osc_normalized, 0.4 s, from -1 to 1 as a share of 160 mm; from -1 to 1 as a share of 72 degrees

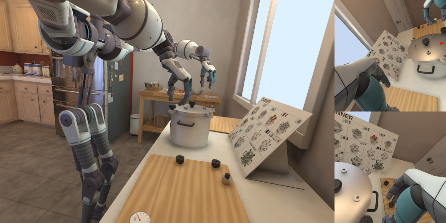R 554 -200 1102, -9 8 -99, 85 -50 -12, 41, tips 20 27 153, 33 88 155, 10 89 154. L 690 253 1149, -1 0 -100, -62 78 0, 37, tips 21 -19 154, 21 -97 155, 9 -55 93. Base. Camera 646 -895 1213, -18 96 -24, 98 20 8

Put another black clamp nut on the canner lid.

[0.152, -0.386, -0.329, -0.014, -0.044, 0.311, 0.33, 0.000, 0.000, 0.000, 0.000, 0.000, 0.000, 0.000, 0.000, 0.000, 0.000, 0.000, 0.000, 0.000, 0.000, 0.000, 0.39, 0.000, 0.000, 0.000, 0.000, 0.000, 0.000, 0.000, 0.000, 0.000, 0.000, 0.000, 0.000]
